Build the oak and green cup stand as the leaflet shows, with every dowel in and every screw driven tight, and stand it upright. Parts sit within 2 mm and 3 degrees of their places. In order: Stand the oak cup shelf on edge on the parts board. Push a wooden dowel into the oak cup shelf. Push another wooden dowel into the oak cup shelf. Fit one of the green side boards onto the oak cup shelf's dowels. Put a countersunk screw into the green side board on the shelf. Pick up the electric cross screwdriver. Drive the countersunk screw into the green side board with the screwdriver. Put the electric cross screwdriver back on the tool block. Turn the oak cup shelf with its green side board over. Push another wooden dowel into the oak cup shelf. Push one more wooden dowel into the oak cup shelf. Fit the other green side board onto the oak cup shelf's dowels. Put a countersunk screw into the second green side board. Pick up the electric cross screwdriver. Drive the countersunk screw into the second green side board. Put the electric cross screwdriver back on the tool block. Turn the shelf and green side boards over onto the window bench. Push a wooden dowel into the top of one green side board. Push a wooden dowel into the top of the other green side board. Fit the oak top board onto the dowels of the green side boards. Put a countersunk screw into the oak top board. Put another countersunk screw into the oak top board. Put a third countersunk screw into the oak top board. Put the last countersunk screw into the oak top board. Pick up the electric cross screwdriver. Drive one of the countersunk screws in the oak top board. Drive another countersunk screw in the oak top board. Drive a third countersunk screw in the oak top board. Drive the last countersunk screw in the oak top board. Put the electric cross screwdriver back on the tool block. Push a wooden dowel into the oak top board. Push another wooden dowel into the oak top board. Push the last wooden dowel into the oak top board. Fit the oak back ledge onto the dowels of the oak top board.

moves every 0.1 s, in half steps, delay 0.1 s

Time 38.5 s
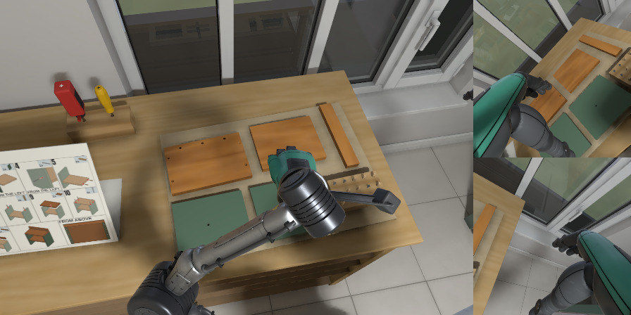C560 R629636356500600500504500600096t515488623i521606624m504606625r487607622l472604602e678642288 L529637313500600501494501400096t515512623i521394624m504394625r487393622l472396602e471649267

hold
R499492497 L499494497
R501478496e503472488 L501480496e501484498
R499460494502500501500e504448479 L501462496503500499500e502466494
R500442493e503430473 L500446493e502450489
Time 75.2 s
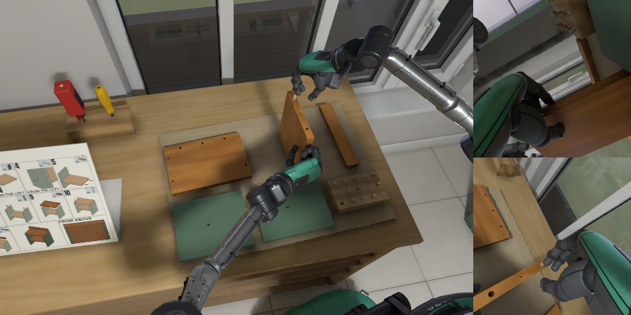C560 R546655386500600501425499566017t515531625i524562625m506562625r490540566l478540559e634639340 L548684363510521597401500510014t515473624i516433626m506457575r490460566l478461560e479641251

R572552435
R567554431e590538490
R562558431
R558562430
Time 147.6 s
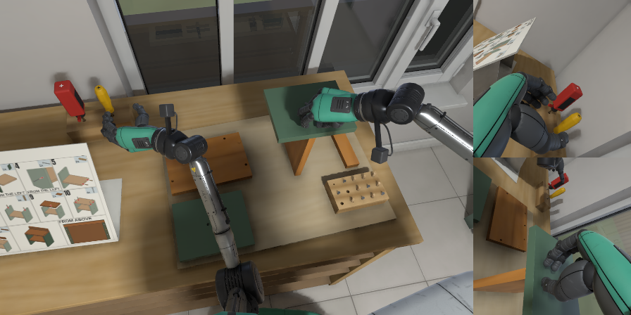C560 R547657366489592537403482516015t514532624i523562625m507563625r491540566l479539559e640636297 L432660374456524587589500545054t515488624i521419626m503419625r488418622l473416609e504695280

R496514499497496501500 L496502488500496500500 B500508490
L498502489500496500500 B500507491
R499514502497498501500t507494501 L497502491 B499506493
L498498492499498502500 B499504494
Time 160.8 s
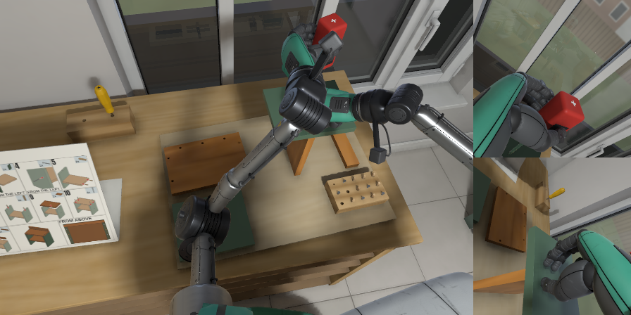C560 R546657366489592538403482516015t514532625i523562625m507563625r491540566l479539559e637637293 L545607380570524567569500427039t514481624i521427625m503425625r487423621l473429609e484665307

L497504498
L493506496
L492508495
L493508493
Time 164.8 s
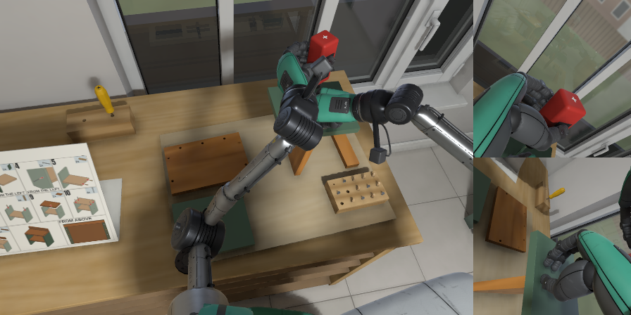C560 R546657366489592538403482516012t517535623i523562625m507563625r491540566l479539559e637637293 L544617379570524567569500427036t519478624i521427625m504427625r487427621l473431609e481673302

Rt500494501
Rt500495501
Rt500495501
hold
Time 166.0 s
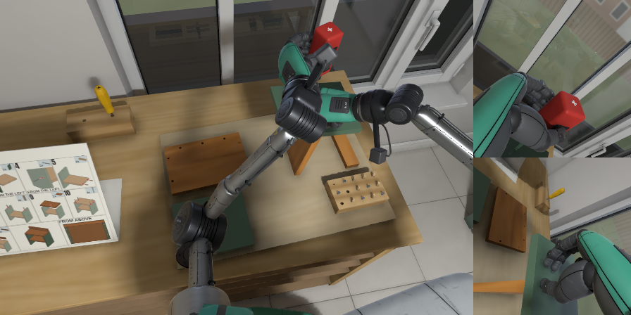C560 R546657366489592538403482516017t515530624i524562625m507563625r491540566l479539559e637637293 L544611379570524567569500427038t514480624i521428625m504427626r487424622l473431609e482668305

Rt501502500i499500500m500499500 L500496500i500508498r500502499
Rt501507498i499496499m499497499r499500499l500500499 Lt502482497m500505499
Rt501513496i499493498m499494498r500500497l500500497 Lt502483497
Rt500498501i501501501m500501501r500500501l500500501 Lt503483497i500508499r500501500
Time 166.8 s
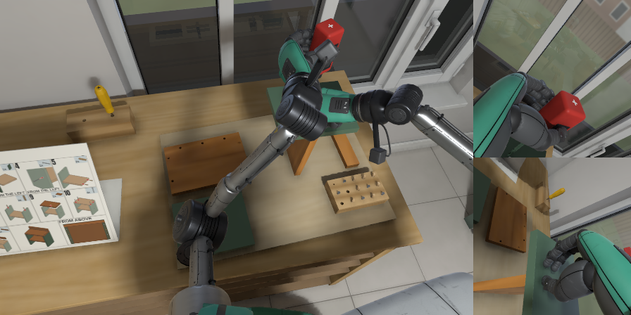C560 R546657366489592538403482516012t514534623i524561625m506562626r490540566l479539559e637637293 L544610379570524567569500427038t516480625i522428626m504426625r487424621l473431609e482667305

Rt501494502i501504501 Lt503483496
hold
Rt501494502
hold
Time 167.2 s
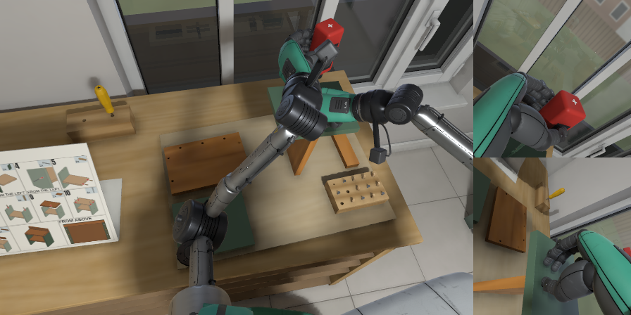C560 R546657366489592538403482516015t514532624i524564626m506562625r490540566l479539559e637637293 L544610379570524567569500427038t517480624i522428626m504426625r487424621l473431609e482667305

Rt502495501i500501501
hold
hold
Rt503496501i500501500
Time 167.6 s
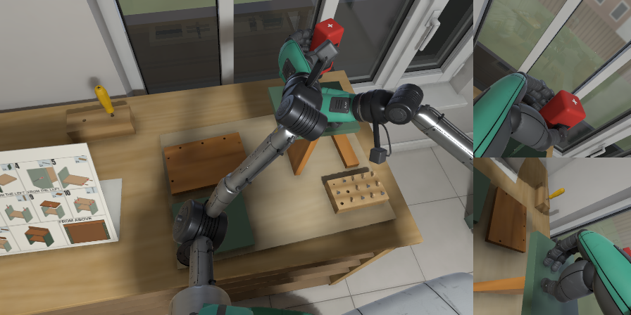C560 R546657366489592538403482516017t514531625i524563626m506562625r490540566l479539559e637637293 L544610379570524567569500427038t517480624i522428626m504426625r487424621l473431609e482667305

Lt503484497
Rt503497501
Rt504497501i500500499
hold
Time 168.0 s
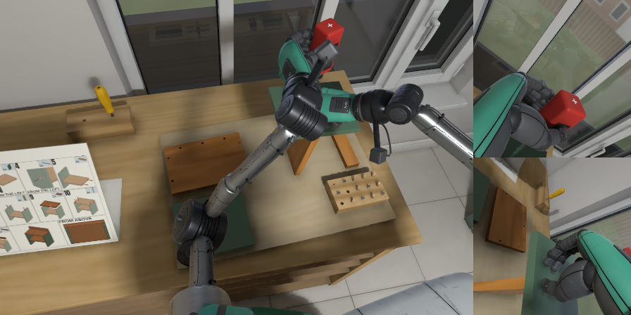C560 R546657366489592538403482516017t514530625i524563626m506562625r490540566l479539559e637637293 L544610379570524567569500427038t517480624i522428626m504427625r487424621l473431609e482667305

hold
Rt505498500i500499500
hold
hold
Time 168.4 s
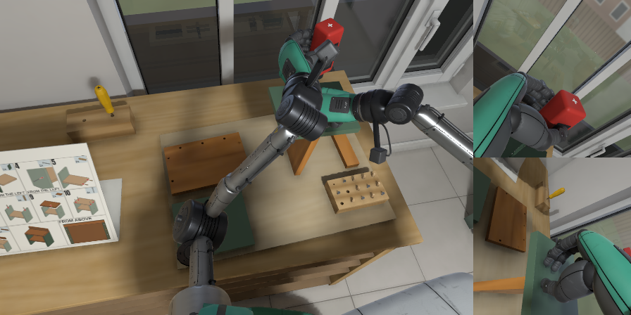C560 R546657366489592538403482516017t514531624i524563625m506562625r490540566l479539559e637637293 L544610379570524567569500427038t518480624i522428626m504427625r487424621l473431609e482667305

Rt505498501
hold
L500498500
L502496501
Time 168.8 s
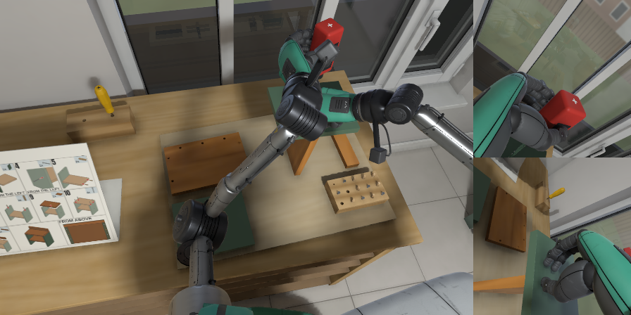C560 R546657366489592538403482516015t515532624i524562625m506562625r490540566l479539559e637637293 L544610379570524567569500427038t518480624i522428626m504427625r487424621l473431609e482667305

L503494502502500501500
Rt504496501 L504494501503500502500
L504494501503500502500
L503500499
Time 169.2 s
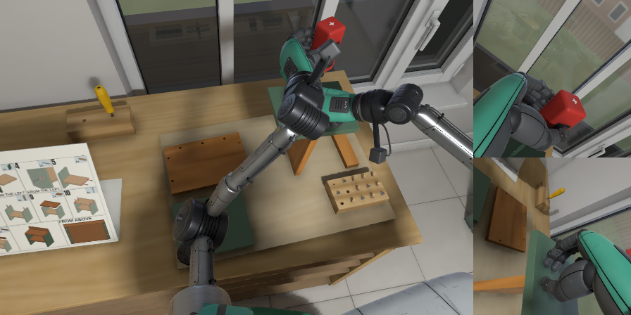C560 R546657366489592538403482516015t515532624i524562625m506562625r490540566l479539559e637637293 L545609379570524567569502427038t518480624i522428626m504427625r487425621l473431609e483667306

Rt505496501 L502506501502500501500
L500512500
L500512500
Rt505495502 L500508500
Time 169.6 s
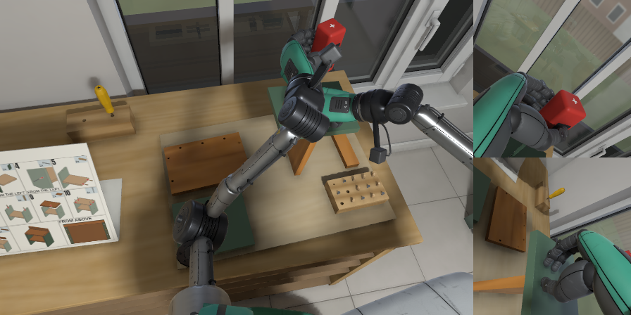C560 R546657366489592538403482516015t515532624i524562625m506562625r490540566l479539559e637637293 L545611380570524567569503427038t518480624i522428626m504427625r487425621l473431609e482668305

hold
hold
Rt505496501
hold
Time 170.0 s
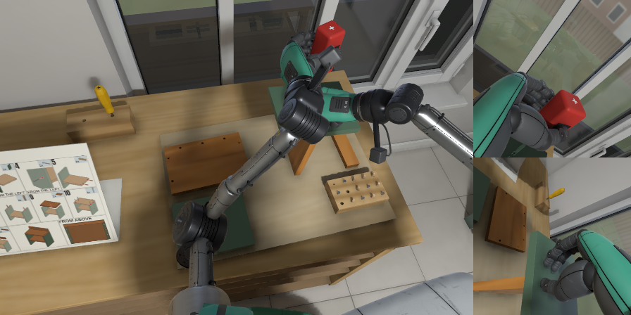C560 R546657366489592538403482516016t515531625i524562625m506562625r490540566l479539559e637637293 L545611380570524567569503427038t518480624i522428626m504427625r487425621l473431609e482669305

hold
hold
L500486500
Rt505497500 L500476500
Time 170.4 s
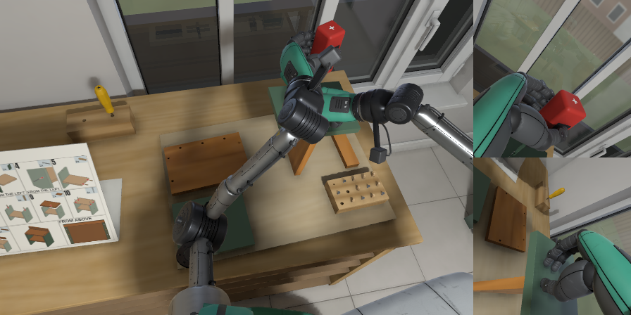C560 R546657366489592538403482516016t515531625i524562625m506562625r490540566l479539559e637637293 L545611380570524567569503427038t518480624i522428626m504427625r487425621l473431609e482669305

L500480500
Rt506497500 L500492500
hold
hold
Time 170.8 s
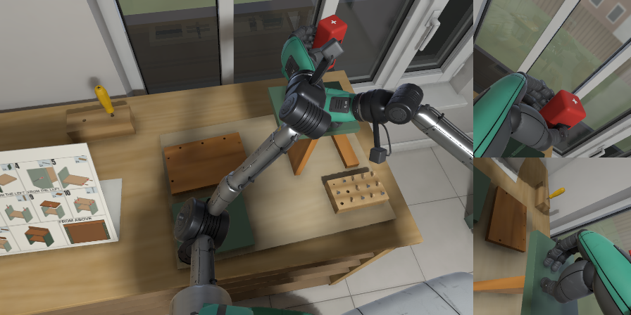C560 R546657366489592538403482516016t515531624i524562625m506562625r490540566l479539559e637637293 L545608380570524567569503427038t518480624i522428626m504427625r487425621l473431609e483667306

Rt505497501
hold
L499498497
Rt505496502
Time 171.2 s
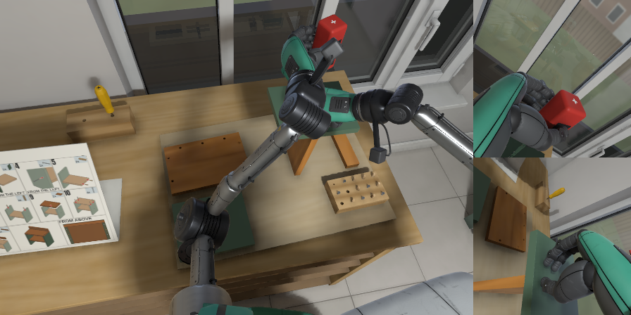C560 R546657366489592538403482516015t515532624i524562625m506562625r490540566l479539559e637637293 L545608380570524567569503427038t518480624i522428626m504427625r487425621l473431609e483666306

Rt505496502 L498498499m499506498
hold
hold
hold
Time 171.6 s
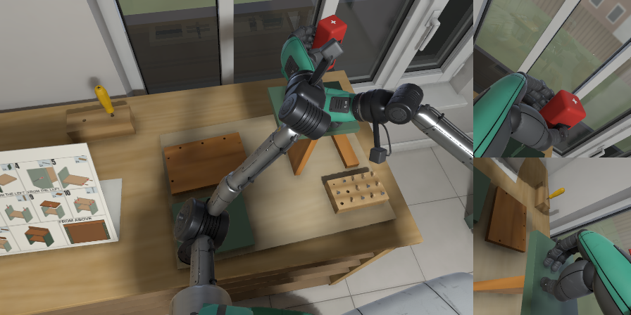C560 R546657366489592538403482516015t515532625i524562625m506562625r490540566l479539559e637637293 L545608379570524567569503427038t518480625i522428626m503427625r487425621l473431609e483667306

hold
hold
hold
hold
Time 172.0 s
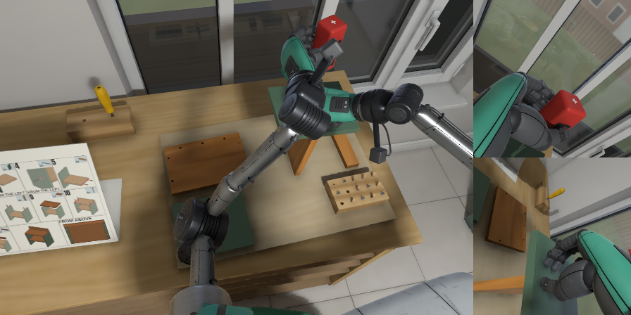C560 R546657366489592538403482516015t515532625i524562625m506562625r490540566l479539559e637637293 L545608379570524567569503427038t518480625i522428626m503427625r487425621l473431609e483667306

hold
Rt505495501
hold
L499502497
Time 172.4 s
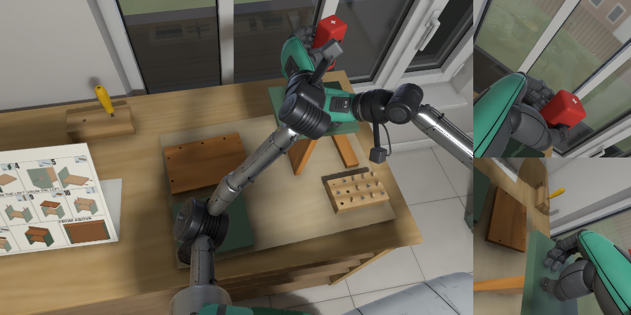C560 R546657366489592538403482516015t515531625i524562625m506562625r490540566l479539559e637637293 L545608379570524567569503427038t518480625i522428626m503427625r487425621l473431609e483667306

L501506496
Rt505496500 L502508494
L502510494
Rt505497500 L501510496t501484497i500509498r501502500
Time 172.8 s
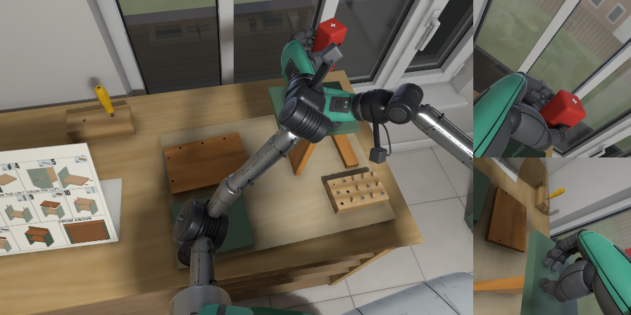C560 R546657366489592538403482516016t515531624i524562625m506562625r490540566l479539559e637637293 L545609378570524567569503427038t518480625i522428626m503427625r487425621l473431609e483668305

Rt505497501 L500508500
L500506500
L500508500
L501508498
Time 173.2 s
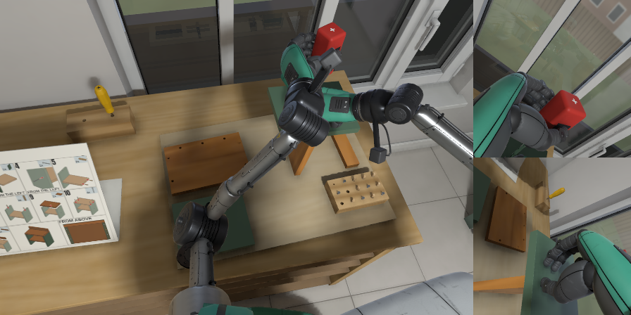C560 R546657366489592538403482516016t515531624i524562625m506562625r490540566l479539559e637637293 L545612378570524567569503427038t517481625i522428626m503427625r488426621l473431609e482669304

L500508500
L500506500
hold
hold
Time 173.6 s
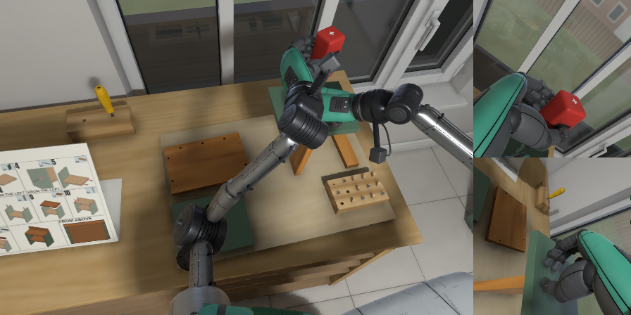C560 R546657366489592538403482516016t515531624i524562625m506562625r490540566l479539559e637637293 L545613378570524567569503427038t517481625i522428626m503427625r488426621l473431609e482670304

Rt505497502
hold
hold
hold
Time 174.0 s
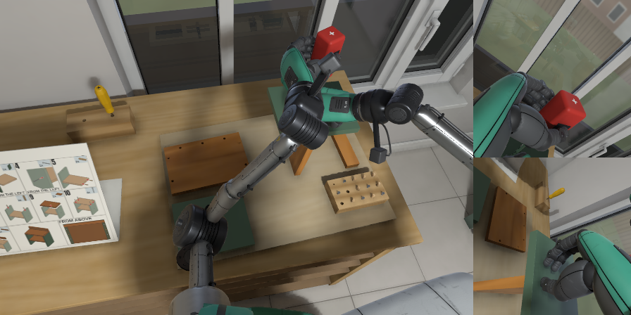C560 R546657366489592538403482516015t515532625i524562625m506562625r490540566l479539559e637637293 L545613378570524567569503427038t517481625i522428626m503427625r488426621l473431609e482670304

L500484500e497486508
L500472500m501505498r499501500
Rt505495500 L497478501
hold
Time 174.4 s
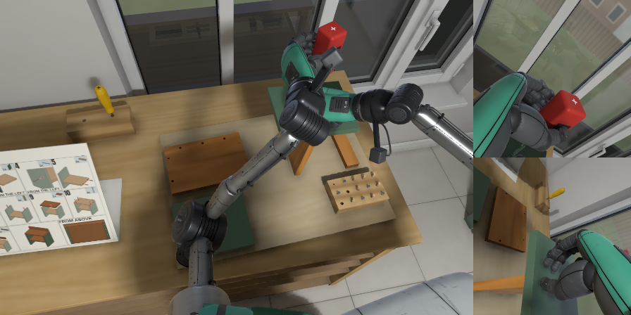C560 R546657366489592538403482516015t515532625i524562625m506562625r490540566l479539559e637637293 L545610378570524567569503427038t517481625i522428626m503427625r487426622l473431609e482668305

L500498500
hold
hold
L504502501
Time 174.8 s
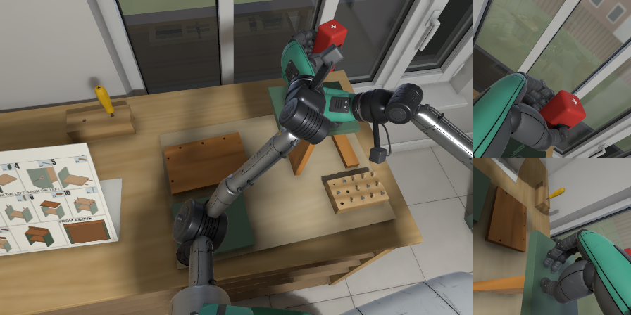C560 R546657366489592538403482516016t515531624i524562625m506562625r490540566l479539559e637637293 L545610378570524567569503427038t517481625i522428626m504427625r487426622l473431609e482667305

L509504504
L512504503
L511502502
Rt505497502 L506502502
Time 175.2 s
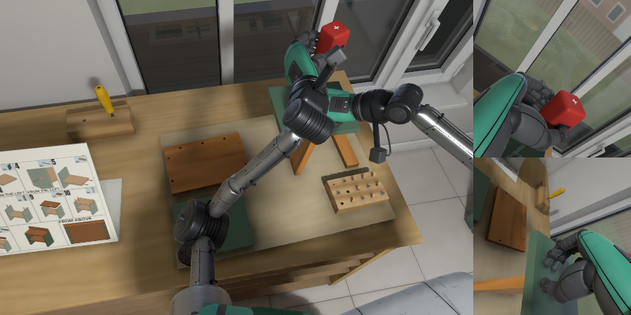C560 R546657366489592538403482516016t515531624i524562625m506562625r490540566l479539559e637637293 L547611379570524567569503427038t517481625i522428626m504427625r487426622l473431609e483668305

hold
hold
hold
hold
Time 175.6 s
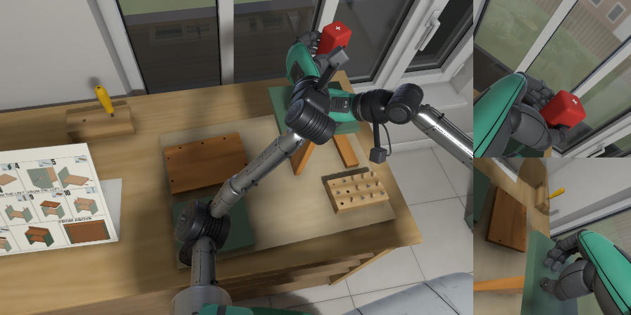C560 R546657366489592538403482516015t515532625i524562625m506562625r490540566l479539559e637637293 L548611379570524567569503427038t517481625i522428626m504427625r487426622l473431609e484668305

hold
hold
Rt505496500
hold
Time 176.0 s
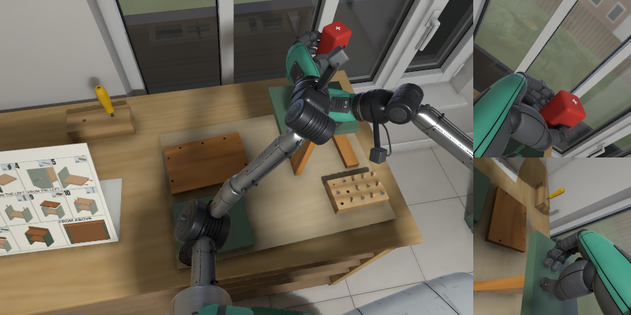C560 R546657366489592538403482516015t515532625i524562625m506562625r490540566l479539559e637637293 L548611379570524567569503427038t517481625i522428626m504427625r487426622l473431609e484668305

hold
Lt503484497m501505499r499501500
hold
hold
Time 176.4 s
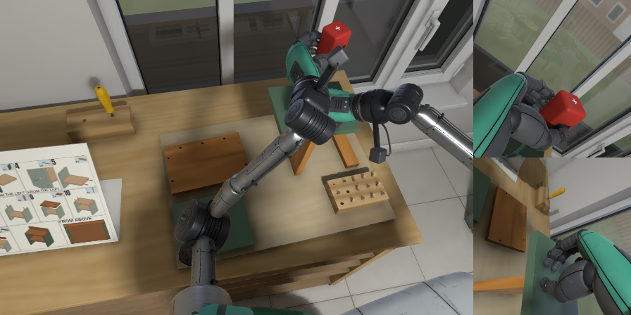C560 R546657366489592538403482516016t515531624i524562625m506562625r490540566l479539559e637637293 L548611379570524567569503427038t518481625i522428626m504427625r486426622l473431609e484668305

L496494499
L492492497
L491490496
L491492496
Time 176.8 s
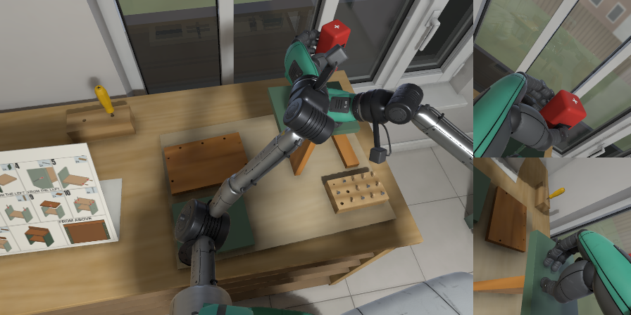C560 R546657366489592538403482516016t515531624i524562625m506562625r490540566l479539559e637637293 L547610379570524567569503427038t518481625i522428626m504427625r486426622l473431609e483668305

L494494498
L497496501
Rt505496502
Lt501483497m500504499
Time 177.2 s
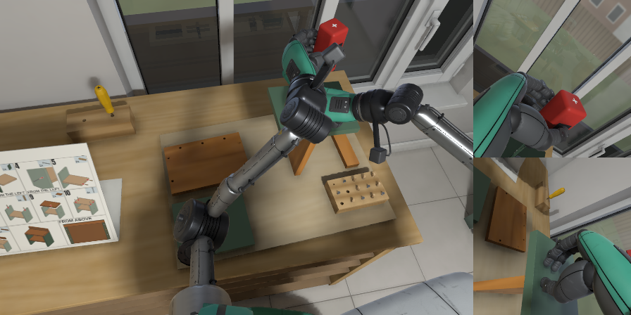C560 R546657366489592538403482516016t515531624i524562625m506562625r490540566l479539559e637637293 L546609378570524567569503427038t518481625i522428626m504427625r486426622l473431609e483667306

hold
hold
hold
L501504498
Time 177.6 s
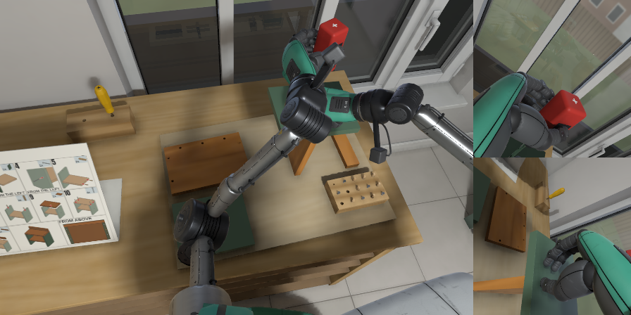C560 R546657366489592538403482516016t515531625i524562625m506562625r490540566l479539559e637637293 L546609378570524567569503427038t518481625i522428626m504427625r486426622l473431609e483667306

L501510498
Rt505497500 L503512499
L503512499
L501510498
